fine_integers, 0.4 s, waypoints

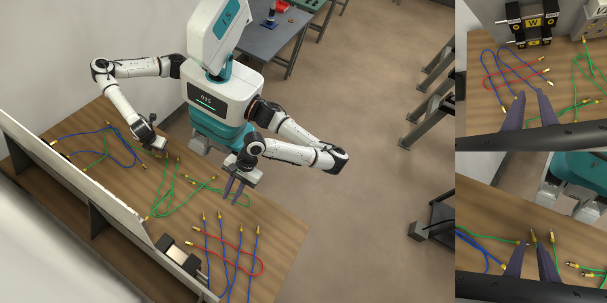R 326 -129 92, -32 -7 -95, -23 97 1, 26. L 400 302 240, 36 0 -93, 0 -100 0, 26. Base. Camera 767 444 1095, -51 -26 -82, -56 83 9
32578,-12856,9180,3302,-27914,415,2562,39987,30153,23960,-30880,-18,-5765,2613,0,0,0

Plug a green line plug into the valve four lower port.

31837,-11067,5851,8997,-26846,1394,2562,39988,30146,23967,-30888,-15,-5769,2613,15,-3,3
